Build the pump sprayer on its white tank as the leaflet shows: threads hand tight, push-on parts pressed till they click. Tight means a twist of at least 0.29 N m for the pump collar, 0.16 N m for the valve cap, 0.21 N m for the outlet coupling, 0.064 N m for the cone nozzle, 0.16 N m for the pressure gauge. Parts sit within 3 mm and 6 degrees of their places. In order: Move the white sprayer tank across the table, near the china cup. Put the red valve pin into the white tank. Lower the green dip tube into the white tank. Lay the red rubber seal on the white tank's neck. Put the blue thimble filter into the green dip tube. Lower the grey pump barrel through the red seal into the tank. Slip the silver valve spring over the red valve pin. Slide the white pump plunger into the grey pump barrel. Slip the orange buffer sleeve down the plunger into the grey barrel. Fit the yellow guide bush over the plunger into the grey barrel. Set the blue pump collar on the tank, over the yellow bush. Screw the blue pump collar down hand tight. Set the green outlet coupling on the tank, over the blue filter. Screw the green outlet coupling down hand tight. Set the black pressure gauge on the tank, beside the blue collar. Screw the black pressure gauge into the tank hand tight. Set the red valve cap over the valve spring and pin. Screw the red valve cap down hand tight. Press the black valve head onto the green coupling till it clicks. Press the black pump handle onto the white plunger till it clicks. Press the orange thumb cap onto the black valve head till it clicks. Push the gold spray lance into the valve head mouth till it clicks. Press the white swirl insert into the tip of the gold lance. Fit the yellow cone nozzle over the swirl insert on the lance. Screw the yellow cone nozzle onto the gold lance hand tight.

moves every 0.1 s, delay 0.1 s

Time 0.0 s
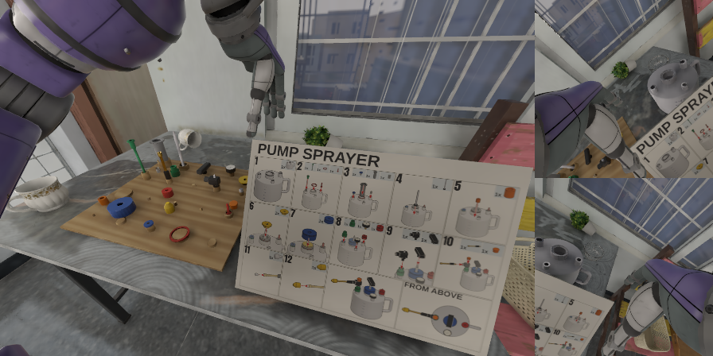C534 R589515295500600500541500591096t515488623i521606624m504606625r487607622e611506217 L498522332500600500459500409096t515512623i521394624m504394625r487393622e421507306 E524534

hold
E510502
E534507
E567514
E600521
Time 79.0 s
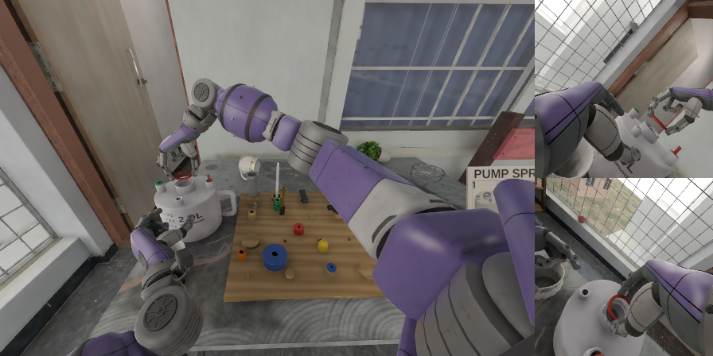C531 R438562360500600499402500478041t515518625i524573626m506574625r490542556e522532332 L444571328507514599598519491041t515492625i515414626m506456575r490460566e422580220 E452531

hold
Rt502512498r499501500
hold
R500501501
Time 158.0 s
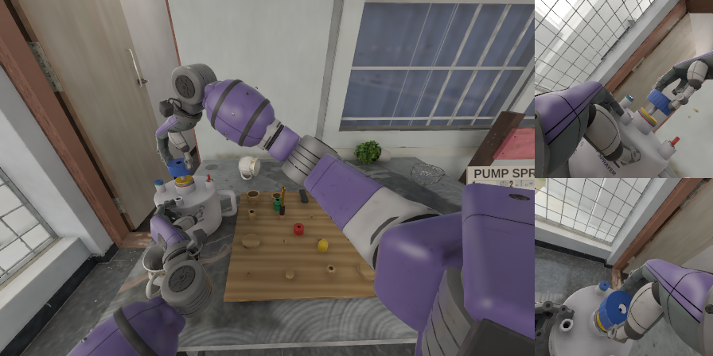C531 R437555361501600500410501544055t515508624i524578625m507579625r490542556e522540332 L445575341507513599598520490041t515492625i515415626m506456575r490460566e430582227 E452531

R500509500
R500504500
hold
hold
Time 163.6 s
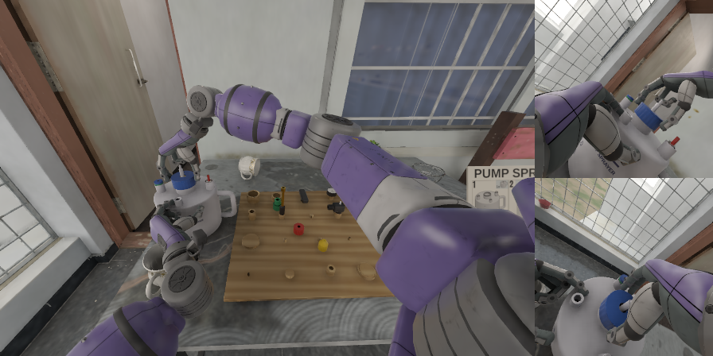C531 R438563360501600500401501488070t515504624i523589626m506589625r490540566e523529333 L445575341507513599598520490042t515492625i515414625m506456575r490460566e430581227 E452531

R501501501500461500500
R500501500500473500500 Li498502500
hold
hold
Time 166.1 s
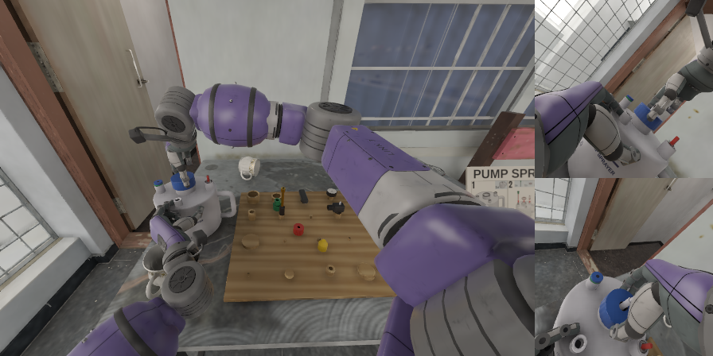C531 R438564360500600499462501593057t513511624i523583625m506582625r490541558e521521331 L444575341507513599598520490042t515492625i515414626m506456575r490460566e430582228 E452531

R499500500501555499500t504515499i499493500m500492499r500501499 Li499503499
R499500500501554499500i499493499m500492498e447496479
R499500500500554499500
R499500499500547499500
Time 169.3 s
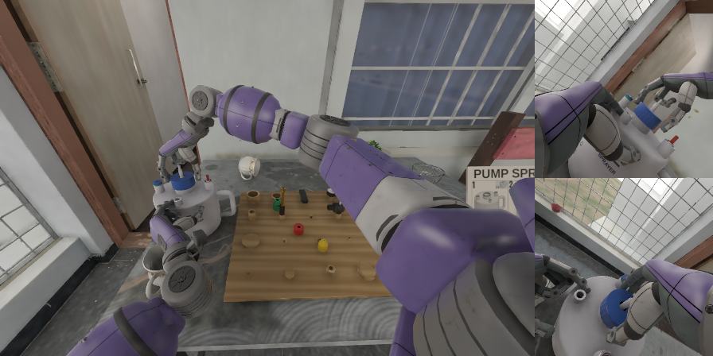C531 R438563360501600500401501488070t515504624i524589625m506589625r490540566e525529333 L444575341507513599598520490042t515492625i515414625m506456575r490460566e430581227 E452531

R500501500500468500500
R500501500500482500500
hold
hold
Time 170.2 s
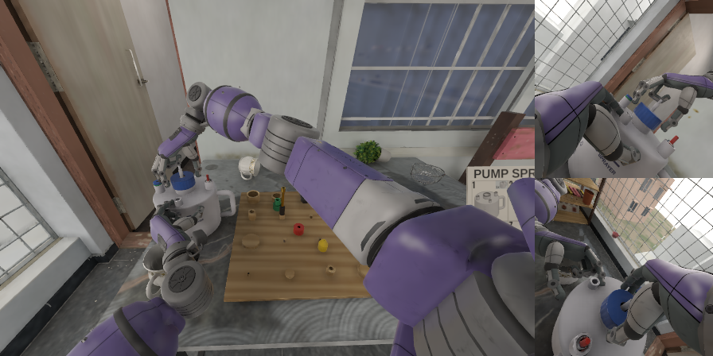C531 R438564360500600500417500444069t515505624i524588625m506588625r490540566e508528328 L444575341507513599598520490041t515492625i515414625m506456575r490460566e430581227 E452531

Rt499504500i500495500m500495500
Rt499504500
R500500501500502500500t500508500i500497500m500496499
R500500501500515500500t501517499i499493500m500493499r500500497e524501509 Li499503501
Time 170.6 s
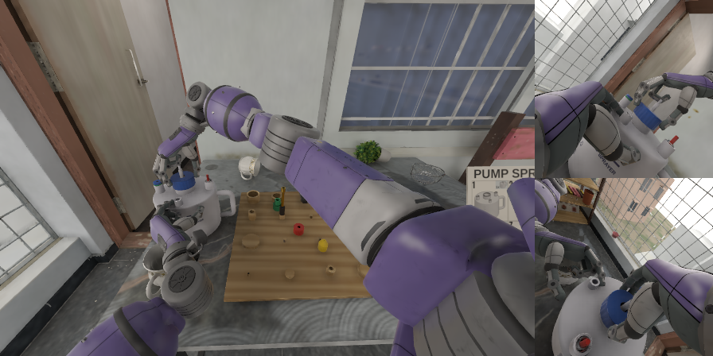C531 R438564360500600500417500444059t515509624i524583625m506583626r490540566e508528328 L444575341507513599598520490041t515492625i515415625m506456575r490460566e430581227 E452531

R500500501500529500500t502524497i499490499m500489498
R501500500500540500500t501522497r500500497
R500500500500546500500t502522497i499488499m500487498r500500497e543495507
R500500500500548501500t502519498i499489499m500488498 Li498503499
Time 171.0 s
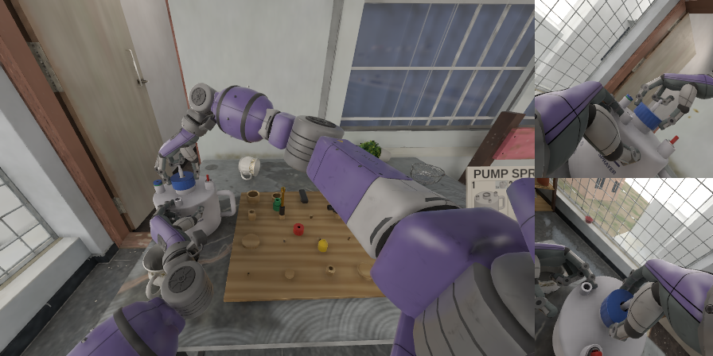C531 R438564360501600500402501479056t515512625i524582625m506583625r490540563e523529332 L444575341507513599598520490041t515492625i515415626m506456575r490460566e430581227 E452531

R500500500500547501500t502516498i499491499m500490498r500500497
R500500500500547500500t502513499i499493500m499493499r500501497
R499500500501550500500t502511499i499494500
R499500500501552500500t502510499i499495499m500494499r500501498e482487498
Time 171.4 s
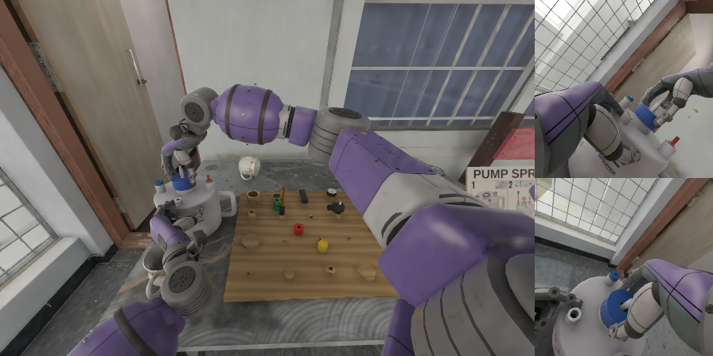C531 R438564360501600499418501557056t515511625i524582626m506583625r490541558e531524333 L444575341507513599598520490041t515492625i515415626m506456575r490460566e430581227 E452531

R499500500500553500500i499495499r500501498
R499500500500554499500e461490491
R499500500501555499500t502512499i499494500m500493499r500501499 Li498502500
R499500500501554499500r500501499e450495483
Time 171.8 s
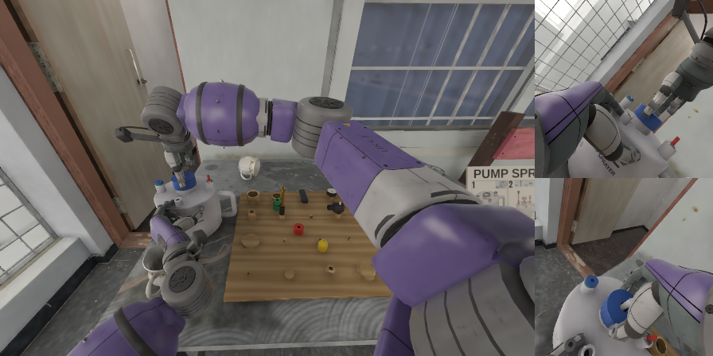C531 R438564360500600499475501597057t515511624i524582625m506583625r490542556e520520331 L444575341507513599598520490041t515492625i515415625m506456575r490460566e430581227 E452531

R499500499500555499500t502513499 Li498501500
R499500499500552499500
R499500499500546499500 Li498501499
R500501498500537499500
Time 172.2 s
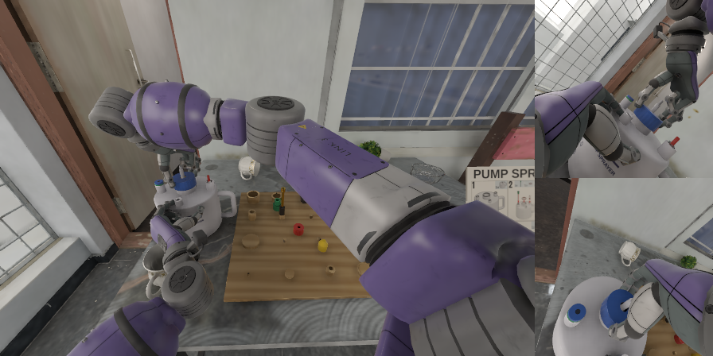C531 R438564360499600500560501580056t515511624i523582625m506583625r490543556e493521320 L444575341507513599598520490041t515492625i515415626m506456575r490460566e430581227 E452531

R500500498500520499500
Rt502511499 Li498501500
R499501499500501499500
hold
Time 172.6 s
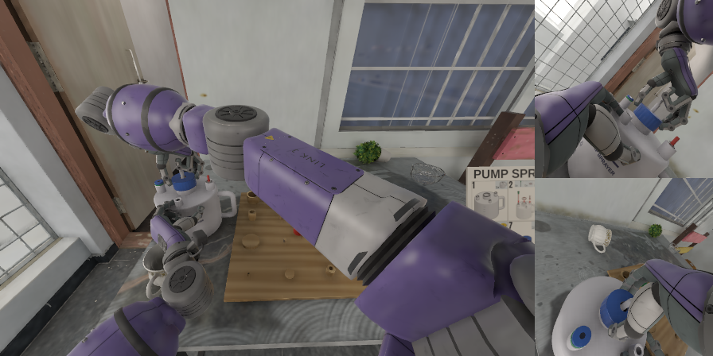C531 R438564360500600500578500562056t516511624i523582626m506583625r490543555e487522315 L445575341507513599598520490041t515492625i515415625m506456575r490460566e430581227 E452531

R499500499
hold
hold
Rt500509499i500495499m500494499
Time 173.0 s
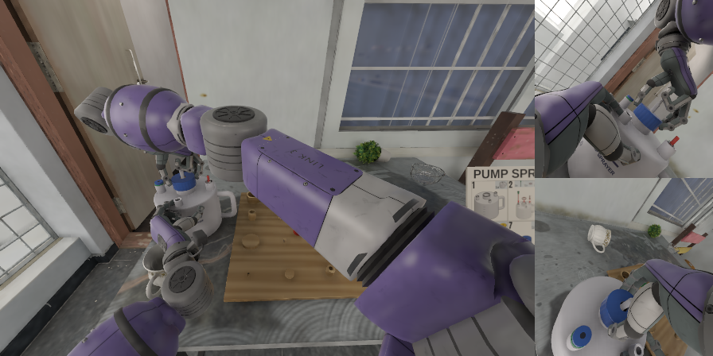C531 R438564360500600500578500562058t516510624i524584625m506584626r490543555e487522315 L444575341507513599598520490041t515492625i515414625m506456575r490460566e430582227 E452531

Rt500503500i500498500m500498500
Rt500499500i500501500m500501500
Rt500499500m500501500
Rt500498500i500502500m500502500
R500500500500497500500t500497500i500502500m500502500
R500500500500484500500t500494500i499505500m500505500r500499502e519493515
R500500501500468500500t500496500r500499505
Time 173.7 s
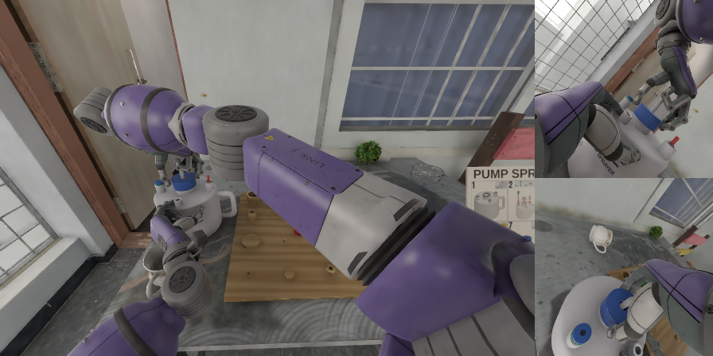C531 R438564360500600500575500566063t516508624i524586625m506587626r490543556e487522315 L445575341507513599598520490041t515492625i515415625m506456575r490460566e430581227 E452531

R501500502499456500500t499497500i500503500m500502500r500499506
R500500501499449500500t499499500i501500500r500499505
R499500500499447501500r500499505e552497521 Li499502501
R499500500499446501500r500499504
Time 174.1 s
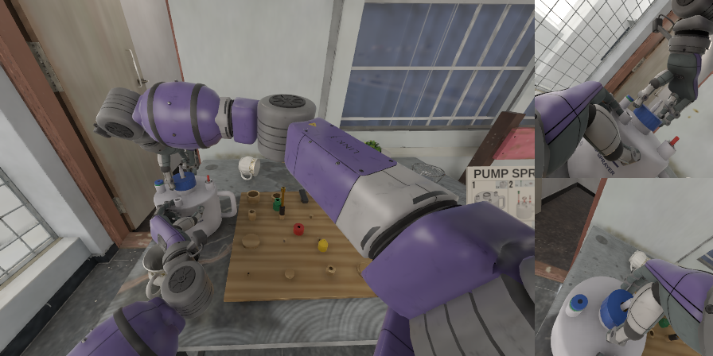C531 R438564360501600500506500600070t515504624i524589625m506590626r490541563e511519328 L445575341507513599597520490041t515492625i515414625m506456575r490460566e430581227 E452531

R500500501499445500500
R500500501499447501500
R500500501499447501500r500500501e534508507
R500500502500448501500 Li498501499
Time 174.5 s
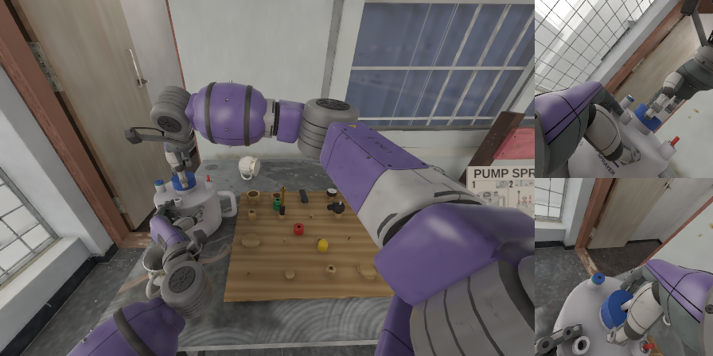C531 R438564359501600500431501572070t515504624i524589626m506589626r490540566e529522333 L445575341507513599598520490041t515492625i515415626m506456575r490460566e430581227 E452531

R500500502500450501500
R500501502499453501500
R500500502499453501500 L500502501
R500500502499452500500
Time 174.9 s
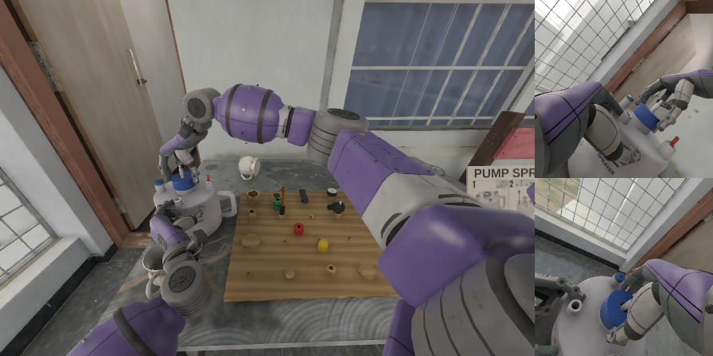C531 R438563360501600500400501507070t515504624i524589626m506589626r490540566e529527333 L445575341507513599598520490041t515492625i515414625m506456575r490460566e430581228 E452531

R499501501499453500500
R499501500500458501500
R500501500500467500500
R500500500500482500500
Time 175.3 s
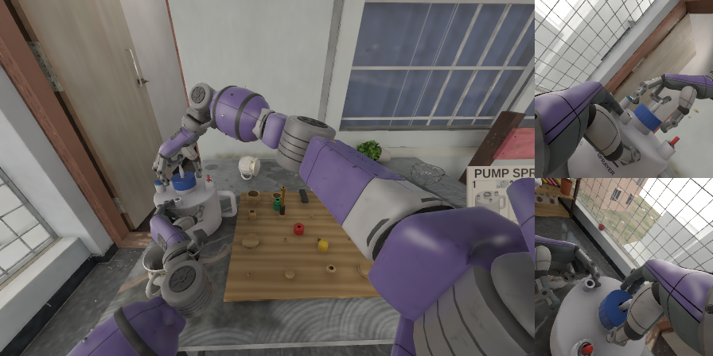C531 R438564360500600499415499448070t515504624i524589626m506589626r490540566e511528329 L445575341507513599598520490041t515492625i515414625m506456575r490460566e430581228 E452531

hold
hold
R500501501500500499500
hold
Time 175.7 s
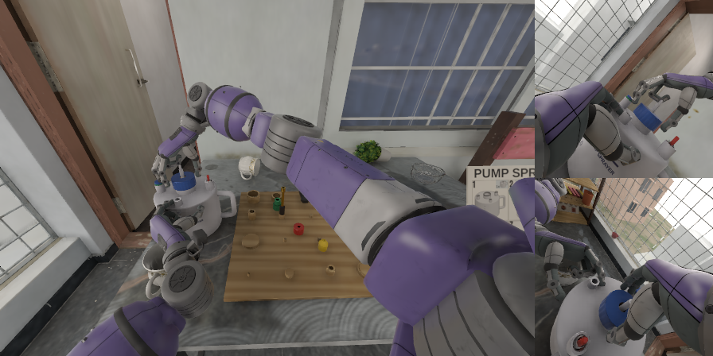C531 R438563360500600500417499444070t515504624i524589626m506589626r490540566e509528329 L445575341507513599598520490042t515492625i515414625m506456575r490460566e430581228 E452531

hold
R500500500t500504500i499496500m500496500
Rt500505500m500495500
Rt500505500i500495500m500495500
Rt500501500i500496500m500495500
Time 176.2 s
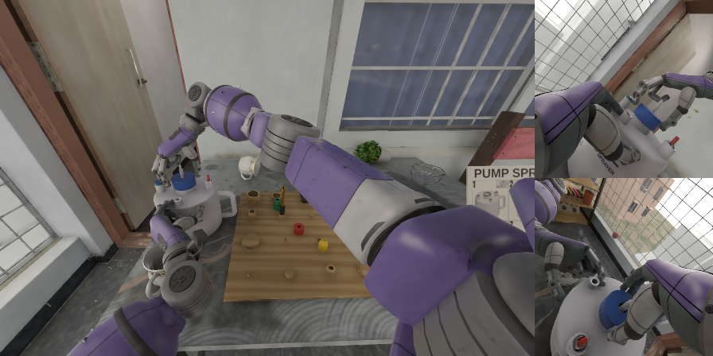C531 R438564360500600499417500444063t515507624i523585625m506586626r490540566e508527328 L445575341507513599598520490041t515492625i515414625m506456575r490460566e430581228 E452531

Rt500503500i500499500m500499499
R500500500500502500500t500511500i500497500m500497499r500500498
R500500501501515500500t501519499i499493500m500494499r500500497e527500509
R499500501501529500500t501524497i499491499m500491498
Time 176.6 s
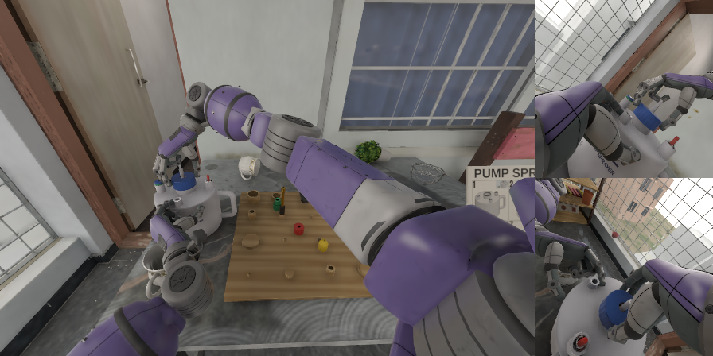C531 R438564360500600500417500445059t515509624i524583626m506583625r490540566e509528329 L445575341507513599598520490041t515492625i515414625m506456575r490460566e430581228 E452531

R500500500500539500500t502522497i499491499r500500497
R500501500500546500500t502523497i499488499m499488498r500500497
R499500499500549501500t502521497i499489499e534488503 Li499503500
R499500499500548501500t502518498i499490499m500490499r500500497
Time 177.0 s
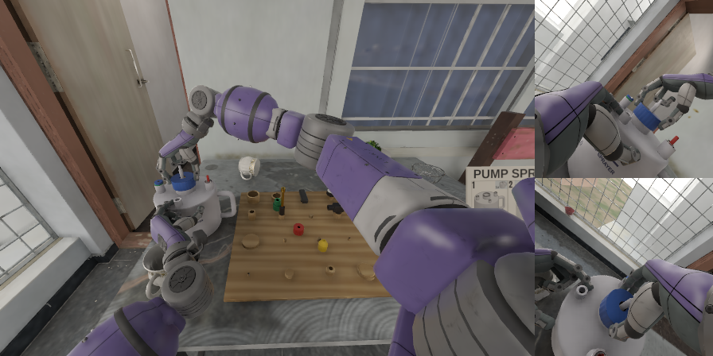C531 R438564360501600501400501497056t515511625i524582625m506582625r490540562e527528333 L445575341507513599598520490042t515492625i515414625m506456575r490460566e430582228 E452531

R500500499499547501500t502515498i499493499m500492499
R499500499499548501500t502514499m500493499r500501497 Li499503500
R499500500500549500500t502512499i499494500m500494499
R499500500500551499500t503512499m500493499r500501498e471487494
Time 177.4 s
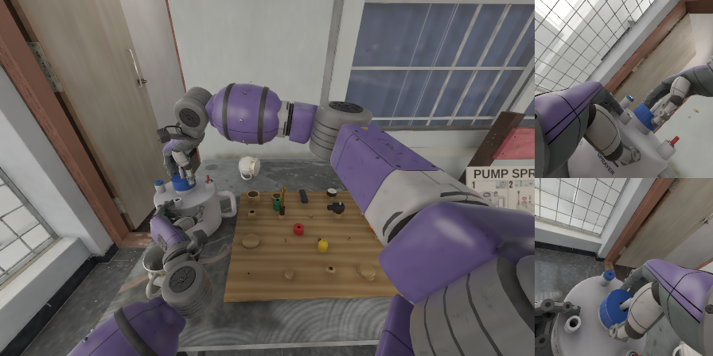C531 R438564360500600500424500565056t514511624i523582625m506582625r490541558e531522333 L444575341507513599598520490042t515492625i515414625m506456575r490460566e430582227 E452531

R499500499500554499500t503511499i500495500r500501498
R499500499500555499500t503512499
R499501499500554499500t503513499i500494499r499501499 Li498503500
R499500499500554499500e446499479
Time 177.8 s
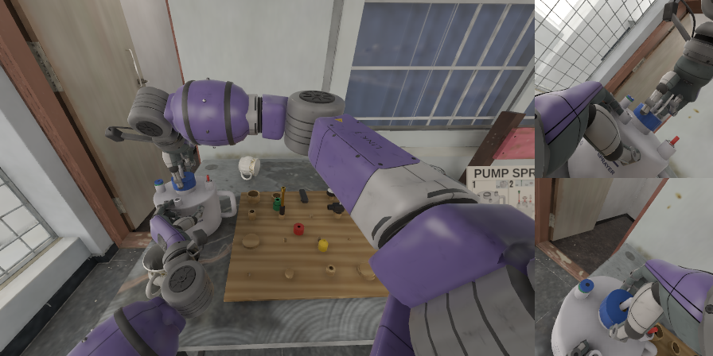C531 R438564360500600499493501600057t514510624i524582626m506582625r490542556e516518330 L445575341507513599598520490042t515492625i515414625m506456575r490460566e430581228 E452531

R499500499500554499500
R499500499500547499500i499494500
R500500498499538499500
R500501498499523499500
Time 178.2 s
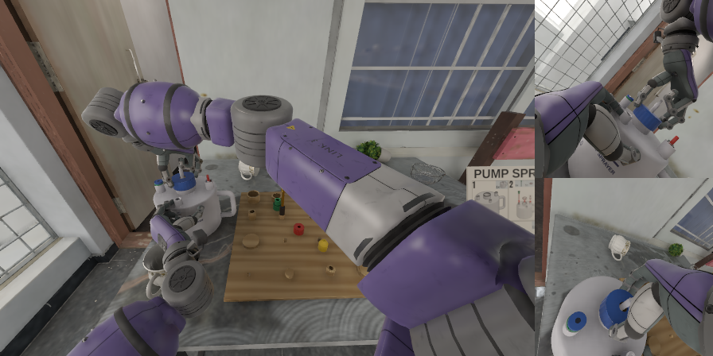C531 R438564360499600500570500572057t514510624i524582625m506582625r489543555e490520317 L444575341507513599598520490042t515492625i515414625m506456575r490460566e430581228 E452531

hold
R500500498
Li499504500
Rt500509499i499495499m500495499
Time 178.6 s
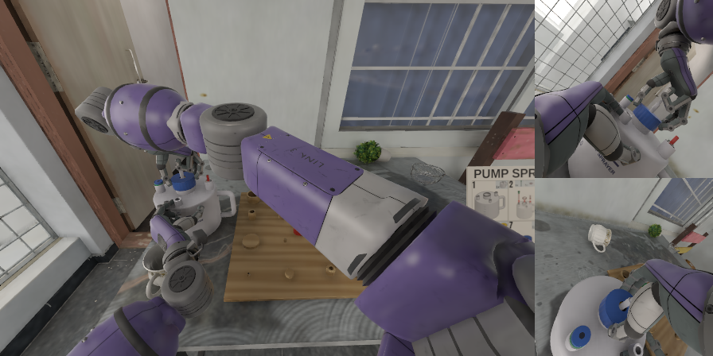C531 R438564360500600500578500562057t516511624i524582626m506582625r489543555e487521315 L444575341507513599598520490042t515492625i515414625m506456575r490460566e430581227 E452531

R499500499500501500500t500503500i500498500m500498500
Rt500499500i500501500m500501500
R500500499500500500500t500498500m500501500
R500500499500499500500t500498500i500501500m500501500
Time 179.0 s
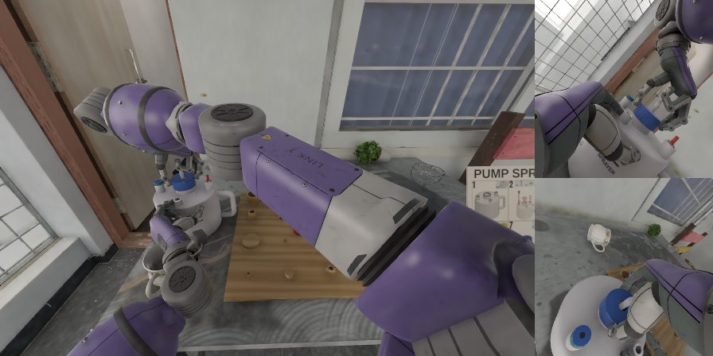C531 R438564360500600500579500562059t516510624i524584625m506584625r489543555e487521315 L444575341507513599598520490041t515492625i515415626m506456575r490460566e430581227 E452531

Rt500497500i500502500m500502500
R500501501500498500500t500495500i500505500m500505500r500499502
R500501501500484500500r500499505e519493514
R500500501500468500500r501497506
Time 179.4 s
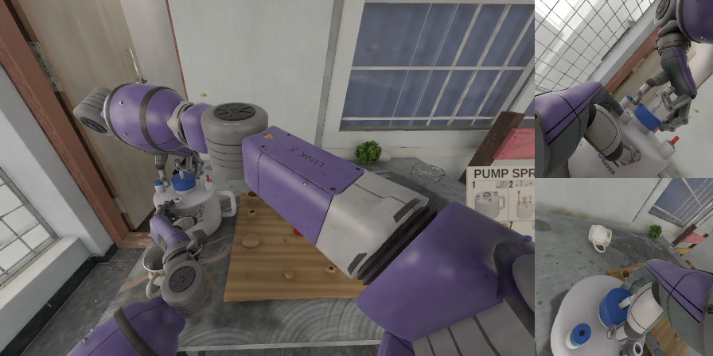C531 R438564360500600500575500566067t516506624i524588626m506588625r489542557e491520317 L444575341507513599598520490041t515492625i515415626m506456575r490460566e430581228 E452531

R501500501499456500500t499499500r501498506 Li498503500
R500500501499449500500r500499505 Li498502499
R499500500499446500500r500500504e552496521
R499500500499447501500i500499500
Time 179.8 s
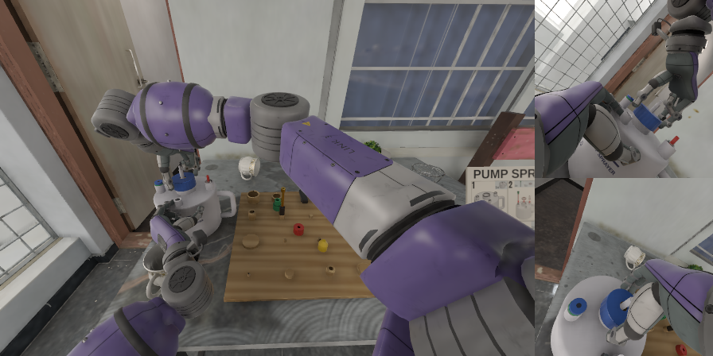C531 R438564360501600500525500597071t515504624i524590625m506590625r490540563e506518326 L444576341507513599598520490041t515492625i515415625m506456575r490460566e430582227 E452531

R500500500499446501500
R501500500499446500500 Li498503500
R500500501499449501500e532508506 Le501502500
R500500501499449501500
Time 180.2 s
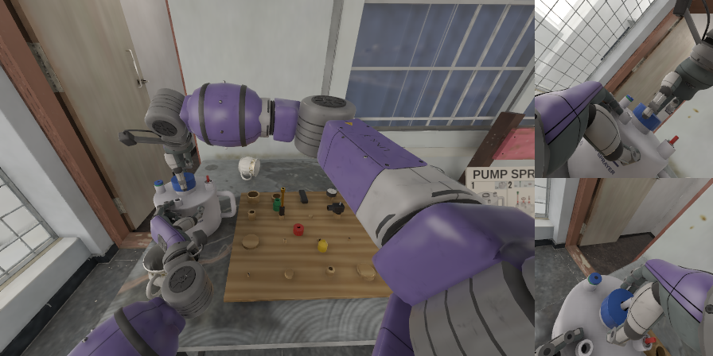C531 R438565359501600500439501579070t515504624i524589625m506590625r490540566e529521333 L444576341507513599597520490042t515492625i515414625m506456575r490460566e430582227 E452531

R500500502500452501500
R500500502499453501500
R500501502499453501500
R499500501499453501500
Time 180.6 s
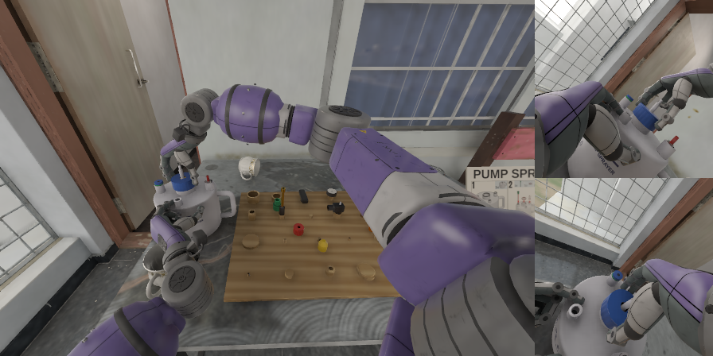C531 R438564360501600500402501518070t515504624i524589625m506590625r490540566e530527333 L444575341507513599598520490042t515492625i515414625m506456575r490460566e430582227 E452531

R499500500500455500500
R499501500500459500500 Li499503501
R500502501500465500500
R500501500500479500500
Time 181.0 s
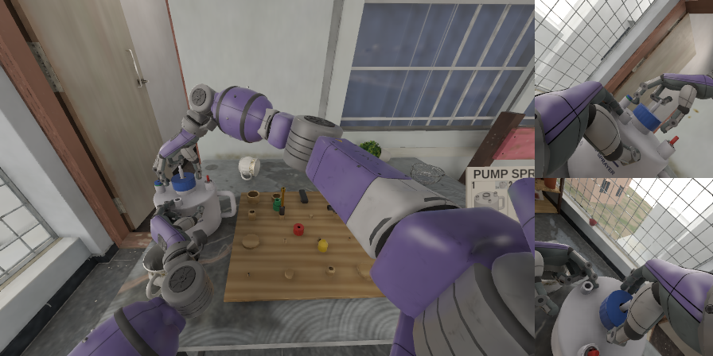C531 R438564360500600500408500460070t515504624i524589625m506590625r490540566e517529331 L444575341507513599598520490041t515492625i515415625m506456575r490460566e430582227 E452531

Li498503500
hold
hold
hold
